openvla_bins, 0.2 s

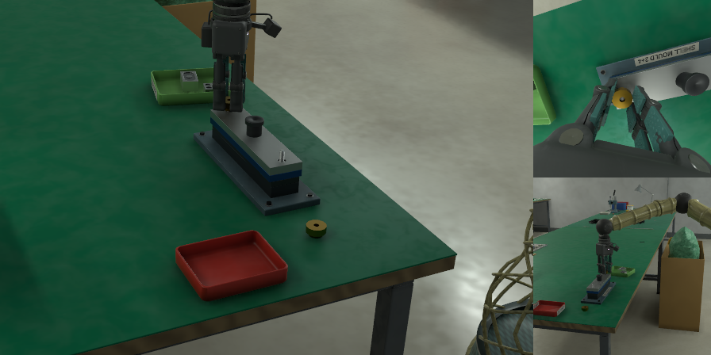R -66 -143 1567, -4 88 47, -8 47 -88, 28. Base. Camera 716, 4 -88 -47

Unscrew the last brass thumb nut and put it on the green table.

129 128 128 131 57 90 1 128 128 128
